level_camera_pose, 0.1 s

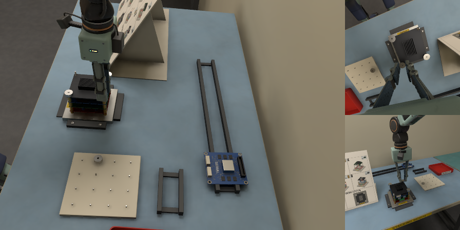R -119 573 603, 0 100 0, 9 0 100, 20. Base. Camera 675, 7 73 68, 100 -9 0
R470643401500600500509500600020 B500500500

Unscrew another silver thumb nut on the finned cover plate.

R470643401500600500548500588028
